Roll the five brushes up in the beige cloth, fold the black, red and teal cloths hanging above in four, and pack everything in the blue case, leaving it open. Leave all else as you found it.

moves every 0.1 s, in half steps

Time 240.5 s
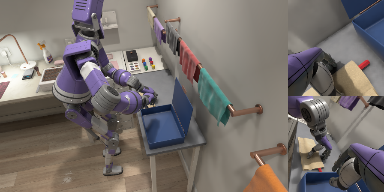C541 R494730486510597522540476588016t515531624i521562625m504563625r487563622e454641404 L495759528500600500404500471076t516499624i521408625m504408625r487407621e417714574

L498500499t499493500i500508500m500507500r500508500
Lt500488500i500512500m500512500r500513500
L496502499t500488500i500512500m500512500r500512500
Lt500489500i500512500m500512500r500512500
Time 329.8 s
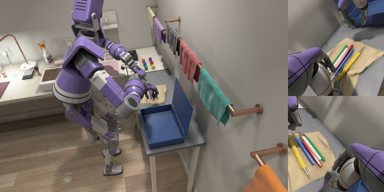C541 R497741521500600500587500549022t515528625i521565626m504566625r488566622e469683434 L480746568500600500406500535015t518474610i517431613m506457578r490460567e406685632

Lt499532515i502469513m498461546r498473550
Lt498531507i505473504m498441535r498445548
Lm500451515r499438525
Lt499509498i503495499m500477501r500467505
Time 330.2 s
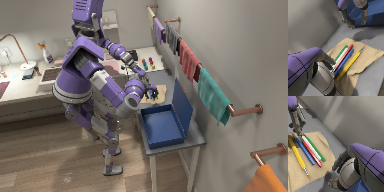C541 R497741521500600500587500549022t515528625i521565626m504566625r488566622e469683434 L480746568500600500406500535089t516507624i520397625m504408626r488421623e406685632

Lm500492500r500483498
Lm500497500
Rt500499500i500501500m500501500r500501500 Lt500499500i500504501m500502500r500498499
R497502501t500496500i500504500m500504500r500504500 L499500502500502500500t500493501i500510501m500509500r500507499
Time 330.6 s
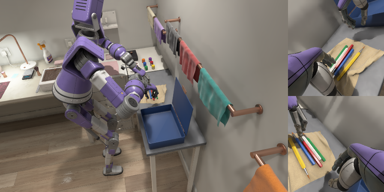C541 R497741521500600500587500549023t515528625i521565626m504566625r488566622e469683434 L480746568500600500406500535096t516512623i521396625m504395625r488394622e406685632

R495502502500498500500 L499502502500504500500t499488501i500514501m500512500r500511499
R489506507 L499504504500506500500t499485501i500511500m500512500r500511500
R483508511500496500500 L498506506500510500500t500487500i500511500m500512500r500512500
R476510515500494500500 L499506508500512500500t500488500i500511500m500512500r500512500
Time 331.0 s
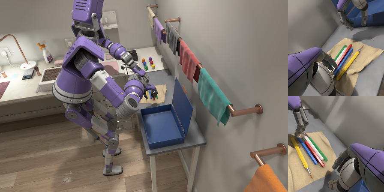C541 R495742522500600500586500550030t515524625i521569626m504569625r488570622e468684435 L480746569500600500408500539069t515496624i521412626m504411625r488409622e407683633

R476510515500494500500 L499508508500512500500t500487500i500511500m500512500r500512500
R475510516500494500500 L497508508499514502500t500488500i500511500m500512500r500512500
R473512516500494500500 L497508508499514502500t500490500i500511500m500512500r500512500
R473512516500494500500 L497508508500514500500t500492500i500506500m500505500r500505500
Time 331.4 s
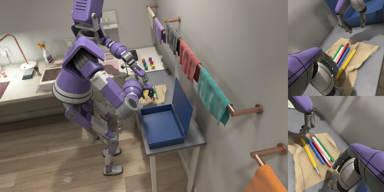C541 R491744525500600500584500554030t515524625i521569626m504569625r488570622e467686437 L479747570500600500411500547042t515482624i521425626m504425625r488423622e408681635

R473512516500494500500 L497510508500514500500t500498500i500503500m500504500r500505500
R475510516500494500500 L497508508500514500500t500497500i500501500
R473512516500494500500 L499508508500512500500t500498499i500503499
R474512514500494500500 L497508508500510500500t500499500i500501500
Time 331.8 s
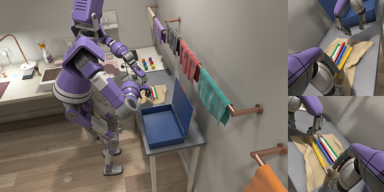C541 R485747529500600500582500558030t515524625i521569626m504569625r488570622e466689439 L479750572500600500417500556031t515476624i521431625m504430625r488430622e408678636

R476512515500494500500 L499508504500506500500t500499500
R476512515500494500500e500506513 L499510502500504500500i500499500
R478512513500494500500 L500512500
R486512510 L500512500
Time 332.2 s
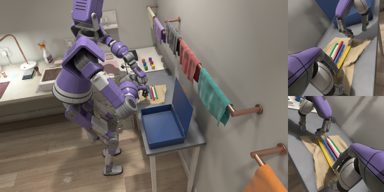C541 R480749532501600500579500561030t515524625i521569626m504569625r488570622e465691441 L479751573500600500419500559030t515476624i521431625m504430625r488430622e409678636

R490516505 L498512499
R495516502 L500512500
R499516502500498500500 L500512500
R500516500 L500512500
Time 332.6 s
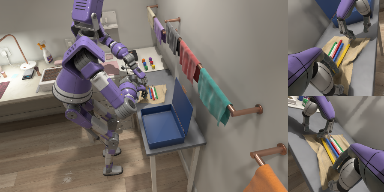C541 R479752533500600500579500562030t515524625i521569626m504569625r488570622e464692442 L479754573500600500419500558030t515476624i521431625m504430625r488430622e409679635

R501516498 L500510500
R501516498 L500510500
R500514500 L500510500
R499510502 L500508500
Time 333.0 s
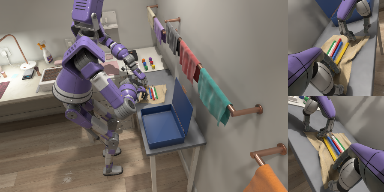C541 R479756532500600500578500562030t515524625i521569626m504569625r488570622e463693442 L478756573500600500419500558030t515476624i521431625m504430625r488430622e409680635

R500506500
L500502500
hold
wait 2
R502502501 L500502500
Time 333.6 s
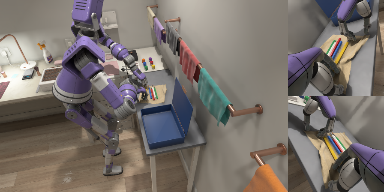C541 R479756532500600500578500562030t515524625i521569626m504569625r488570622e463694443 L478757573500600500419500558030t515476624i521431625m504430625r488430622e409681635

R502506501 L500504500
R500510500 L503508499
R500512500 L503512499
R500514500 L504514499
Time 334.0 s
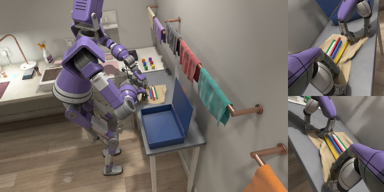C541 R479758532500600500578500562030t515524625i521569626m504569625r488570622e463694443 L479758573500600500419500558030t515476624i521431625m504430625r488430622e409681634

R499514502 L503512499
R499510502 L503510499
R500506500
L500506500
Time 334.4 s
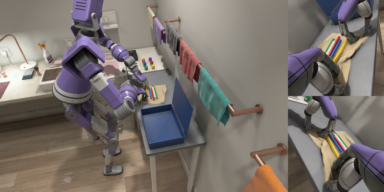C541 R479760533500600500578500562030t515524625i521569626m504569625r488570622e462695443 L479760573500600500419500559030t515476624i521431625m504431625r488430622e409682633

hold
Ri499501500
Lm500499500
Rt500504500i500496500m500497500r500497500 Lt500498500i500502500m500502500r500503500
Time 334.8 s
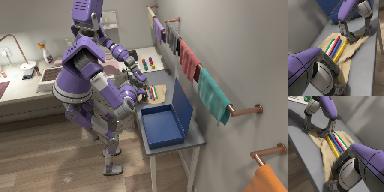C541 R479760533500600500578500562030t515524624i521569626m504569625r488570622e462695443 L479760572500600500419500558030t515476624i521431625m504431625r488430622e409682633

Rt500506500i500494500m500495500r500494500 Lt500495500i500504500m500505500r500505500
Ri500494500m500495500 Lr500505500
Rt500505500i500494500m500495500r500494500 Lt500496500i500504500m500505500r500505500
Rt500504500i500494500m500495500r500494500 Lt500496500i500504500m500505500r500505500
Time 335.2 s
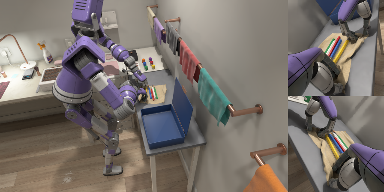C541 R479760533500600500578500562018t515530625i521563626m504564625r488563622e462695443 L479760572500600500419500558021t515472624i521435625m504436625r488436622e410682633

Rt500505500i500493500m500495500r500494500 Lt500496500i500504500m500505500r500505500
Rt500505500i500493500m500495500r500494500 Lt500496500i500504500m500505500r500505500
Rt500505500i500493500m500495500r500494500 Lt500496500i500504500m500505500r500505500
Rt500505500i500492499m500494500r500494500 Lt500495500i500504500m500505500r500505500
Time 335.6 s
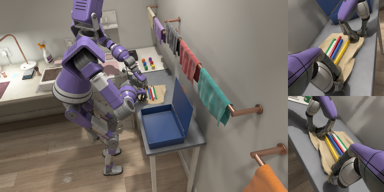C541 R479760533500600500578500562006t515536625i521555626m504557626r488555622e462695443 L479760572500600500419500559012t515469624i521440625m504443625r488443622e410682633

Rt500505500i500492498m500494500r500494500 Lt500495500i500504500m500505500r500505500
Rt500505500i500493498m500494500r500494499 Lt500495500i500505500m500505500r500505500
Rt500507500m500494500 Lt501495500i500505500m500505500r500505500
Rt501505499i499497499m500498499 Lt501495500i500505500m500505500r500505500
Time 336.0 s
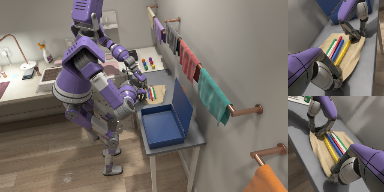C541 R479760533500600500578500562000t514538626i522551626m503552627r487548621e462695443 L480760572500600500419500559001t515463624i521445626m504448626r488449622e410683633

R501506498t501510497i499493498m501496498r500499500 Lt500495500i500505500m500506500r500504500
Rt502514495i499491496m501495497 Lt500495500i500506499
Lt500493499i500506498
Lt500495499i499504499m500502499
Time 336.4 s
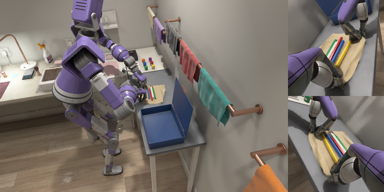C541 R479760533500600500578500562000t514538626i521550625m504551626r487547621e462695443 L480760572500600500419500559000t515461626i522448626m504452626r488453622e410683633

Lt501490497i499506498m500504498
Lt501488496i499508497
Lt501488496
Lm501504498
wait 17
R501502498499500502500 L499504502499500502500
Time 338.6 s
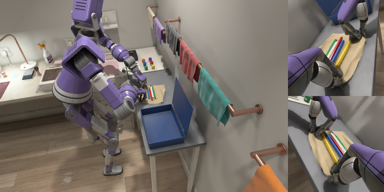C541 R479760533500600500578500562000t514538626i522550625m504551626r487547621e462695443 L480760572500600500419500559000t515461625i522448626m504452626r488453622e410683633

R503496497499500504500 L501500503499500504500
R507488498498500506500 L503492503500500506500
R513478500499500508500 L508484503499500508500
R519472500498498512500e530474500 L512478502498500512500
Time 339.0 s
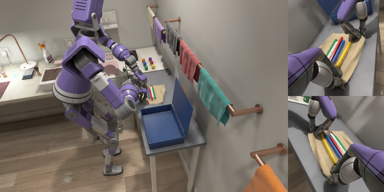C541 R480758533496600499578503562000t514538626i522550625m504551626r487547621e464693443 L480758573496600499419497559000t515461625i522448626m504452626r488453622e411681634

R525470501498496516500e538466501 L518476502496500516500
R533472501497492520500 L522478504497500520500
R537476503498490523500 L525482502496500524500
R541482504498490525500 L528486504496500524500
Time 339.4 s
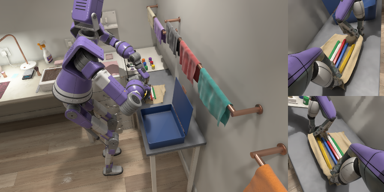C541 R486752533484599497574514566000t514538626i521549625m504551626r487547621e472686444 L484754573483599497420488559000t515461625i522448626m504452626r488453622e418680634

R544488503498492525500 L531492503496500524500
R543496505498492525500 L531498503496500524500
R541504504499490525500 L528502504495500526500e552502480
R540512506499490527500 L526506503497500526500
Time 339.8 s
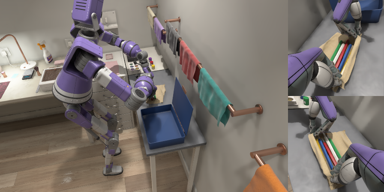C541 R494751534467594494566528570000t514538626i521549625m504550626r487547621e479680448 L489753573466594494423476559000t515461625i522448626m504452626r488453622e428680630

R537516503499492525500 L526508503498500525500
R531518503500494523500 L520512503496500522500
R525518502501494522500 L518510504497500520500
R518514502501496515500 L512508502497500514500
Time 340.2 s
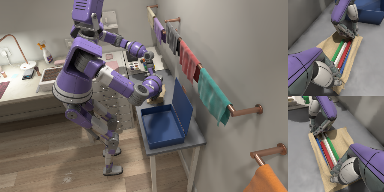C541 R500754534452587492557538573000t514538626i521549625m504550626r487547621e482679454 L493754574451587492428465560000t515460625i522448626m504452626r488453622e437682625

R510510502500498511500 L508506501498500510500
R504506501
hold
hold
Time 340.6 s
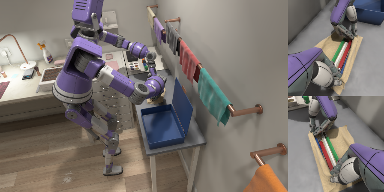C541 R501755535448585492554541574000t514538626i521549625m504550626r487547621e482680457 L494755574448585491429463560000t515461625i522448626m504452626r488453622e439682623

hold
hold
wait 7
R501500498500498500500
hold
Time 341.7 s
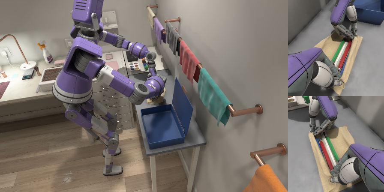C541 R501755534448585491554541574000t514538626i521549625m504550626r487547621e482680457 L494755574448585491429463560000t515461625i522448626m504452626r488453622e439683623

R500500500
hold
R500500500499500502500 L500500500499502502500
R501500498498502506500 L502500501498502506500
R503500499494504511500 L502500501498500512500
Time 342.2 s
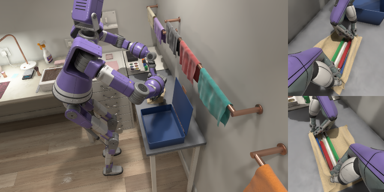C541 R501755534446584491553542574000t514538626i521549625m504550626r487547621e482680458 L494755574446584491430462561000t515461625i522448626m504452626r488453622e440683622

R504500499492504516500 L504498501498500518500
R506498502490506522500 L505498504498500523500
R506498500489506524500 L505498504495500526500
R506498500489506526500 L505500504494500528500
